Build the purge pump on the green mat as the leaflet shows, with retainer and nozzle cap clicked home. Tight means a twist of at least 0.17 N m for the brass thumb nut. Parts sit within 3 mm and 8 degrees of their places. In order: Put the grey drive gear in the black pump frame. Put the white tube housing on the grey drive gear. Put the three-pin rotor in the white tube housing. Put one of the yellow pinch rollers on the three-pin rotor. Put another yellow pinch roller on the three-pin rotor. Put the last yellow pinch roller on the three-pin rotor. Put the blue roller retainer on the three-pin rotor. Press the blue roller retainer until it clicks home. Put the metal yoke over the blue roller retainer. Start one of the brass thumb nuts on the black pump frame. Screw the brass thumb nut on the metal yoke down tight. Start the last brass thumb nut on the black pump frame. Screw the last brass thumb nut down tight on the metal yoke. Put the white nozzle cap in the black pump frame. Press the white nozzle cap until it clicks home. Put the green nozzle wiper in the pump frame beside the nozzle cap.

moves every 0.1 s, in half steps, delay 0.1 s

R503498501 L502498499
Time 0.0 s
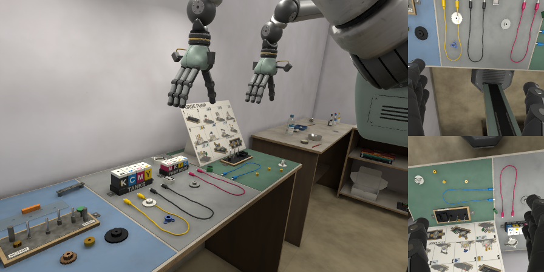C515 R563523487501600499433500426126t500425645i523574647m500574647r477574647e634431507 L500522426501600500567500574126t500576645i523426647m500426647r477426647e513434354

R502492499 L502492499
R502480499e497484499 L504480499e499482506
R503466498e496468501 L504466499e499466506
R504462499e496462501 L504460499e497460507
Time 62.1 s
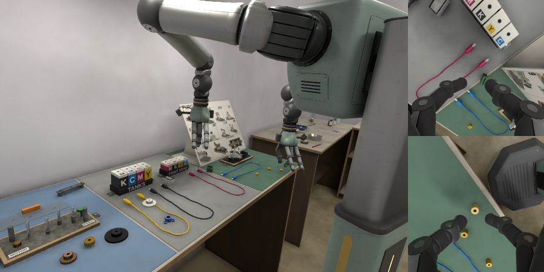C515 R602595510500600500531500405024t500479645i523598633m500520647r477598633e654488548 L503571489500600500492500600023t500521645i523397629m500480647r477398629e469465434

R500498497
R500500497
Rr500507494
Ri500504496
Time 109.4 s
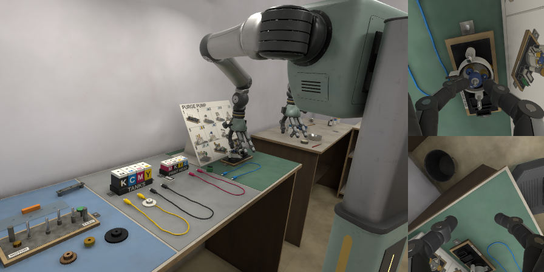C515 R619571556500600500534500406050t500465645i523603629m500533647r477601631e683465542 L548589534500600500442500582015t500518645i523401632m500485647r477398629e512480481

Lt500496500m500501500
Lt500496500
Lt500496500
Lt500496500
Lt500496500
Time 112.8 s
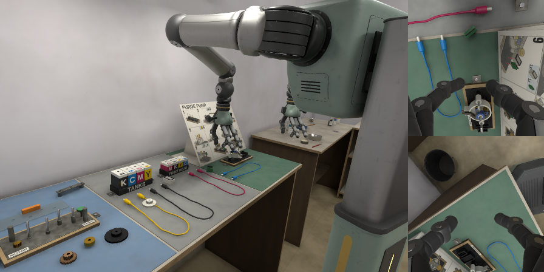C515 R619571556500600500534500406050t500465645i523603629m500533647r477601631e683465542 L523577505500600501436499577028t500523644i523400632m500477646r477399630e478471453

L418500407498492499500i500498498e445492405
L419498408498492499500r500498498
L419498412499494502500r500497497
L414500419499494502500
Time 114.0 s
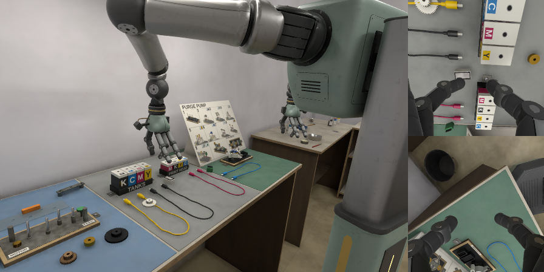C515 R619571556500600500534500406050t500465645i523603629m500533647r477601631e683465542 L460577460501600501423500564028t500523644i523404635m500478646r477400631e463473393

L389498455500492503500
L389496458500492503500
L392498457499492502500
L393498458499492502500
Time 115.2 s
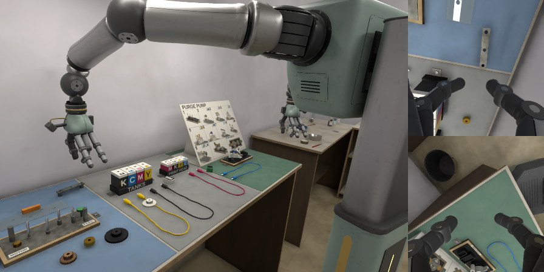C515 R618571556500600500534500406050t500465645i523603629m500533647r477601631e683465542 L407577439500600500416500554028t500523644i523404635m500478646r477400631e462476398

L476514489500498500500
L482526491
L488536496
L495544496
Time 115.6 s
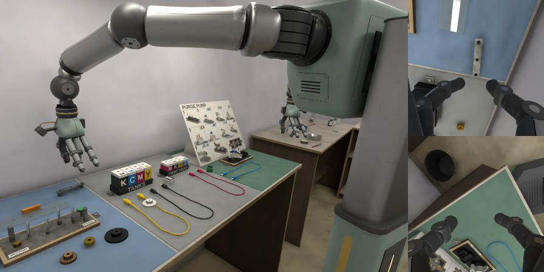C515 R618571556500600500534500406050t500465645i523603629m500533647r477601631e683465542 L401582437501600501415500553028t500523644i523404635m500478646r477400631e462481406

L500548497
L503546500
L504540501
L504528501
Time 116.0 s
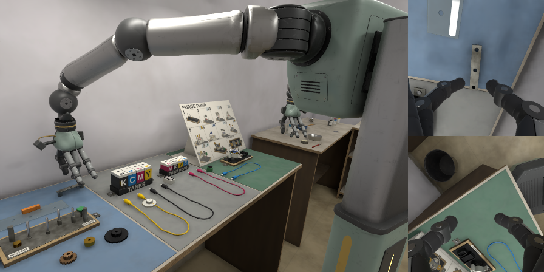C515 R618571556500600500534500406050t500465645i523603629m500533647r477601631e683465542 L400593437501600501415500553028t500523644i523404635m500478646r477400631e463487410

hold
hold
L504496498
hold
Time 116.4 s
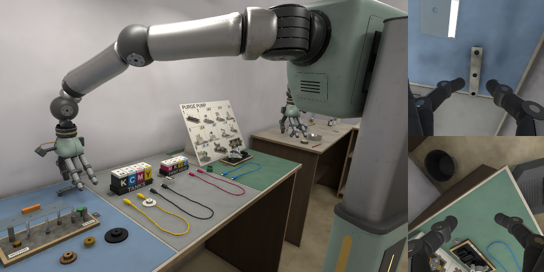C515 R618571556500600500534500406050t500465645i523603629m500533647r477601631e683465542 L400595437500600501415500553028t500523644i523404635m500478646r477400631e463489411

hold
hold
L504498501
hold
L506496499
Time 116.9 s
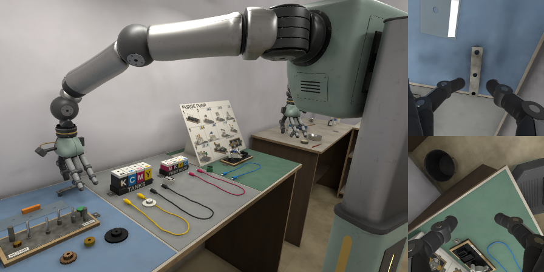C515 R618571556500600500534500406050t500465645i523603629m500533647r477601631e683465542 L400595437500600501415500553028t500523644i523404635m500478646r477400631e463489411

hold
hold
L502510497499500502500
L501524496
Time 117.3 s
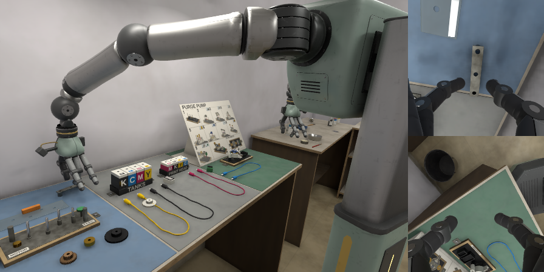C515 R618571556500600500534500406050t500465645i523603629m500533647r477601631e683465542 L401595437500600501415500553028t500523644i523404635m500478646r477400631e463488410

L502528497
L503522500
L504512498
L504502498
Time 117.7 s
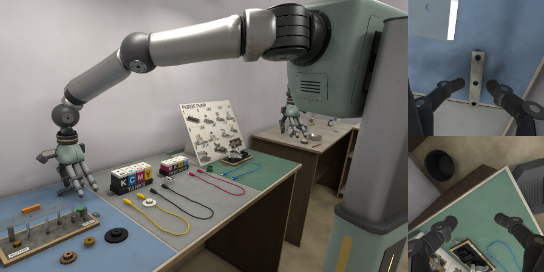C515 R618571556500600500534500406050t500465645i523603629m500533647r477601631e683465542 L400601436500600500415500553028t500523644i523404635m500478646r477400631e464493413

hold
hold
L503496500t500499500i500493494r500498498
L502496501t500496500m500504500
Lt500492500m500508500
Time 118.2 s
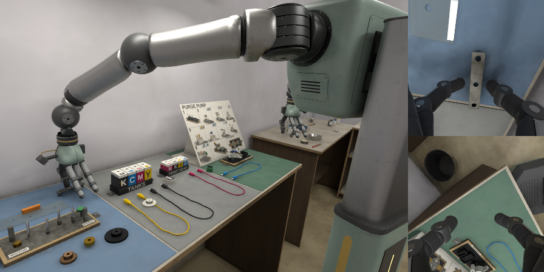C515 R618571556500600500534500406050t500465645i523603629m500533647r477601631e683465542 L400601437500600500415500553026t500522644i523401632m500478646r477400632e464493414

L504498498t500491501m500510501
Lt500498500i500498498m500503500
L504498498t500494498i500501501m500509497r500499499
Lt500491496i500504503m500514494r500503502
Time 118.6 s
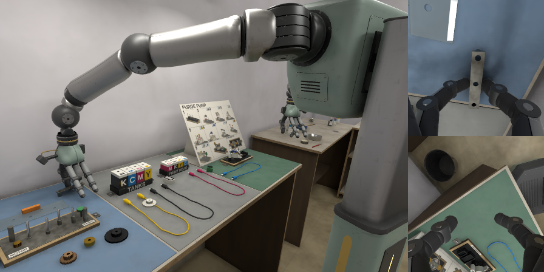C515 R618571556500600500534500406050t500465645i523603629m500533647r477601631e683465542 L400602436500600500415500553014t500517645i523399631m500485647r477401632e464493414

L503498500t500490496i500507505m500515494r500505504
Lt500490496i500507505r500506504
Li500507505r500504503
L504494498i500507504
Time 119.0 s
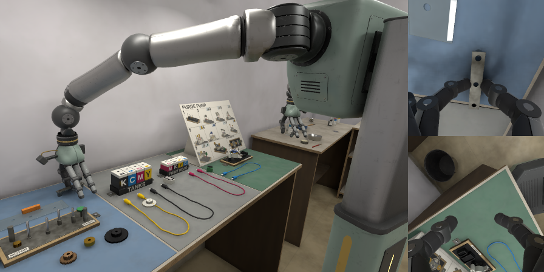C515 R618571556500600500534500406050t500465645i523603629m500533647r477601631e683465542 L400602437500600500415500553011t500515644i523406636m500486646r477410639e464493414

L504478498i500507504
L502458497i500507504r500500499
L502432497i500507504r500501500
L507410498i500507504
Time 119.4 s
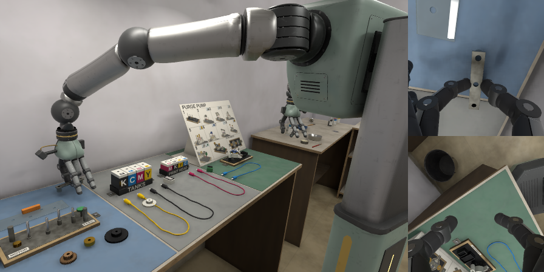C515 R618571556500600500534500406050t500465645i523603629m500533647r477601631e683465542 L400596436500600500415500553011t500515644i523415641m500486646r477412641e463490411

L525402507i500506503
L549412515
L578446527
L600480537498502499500
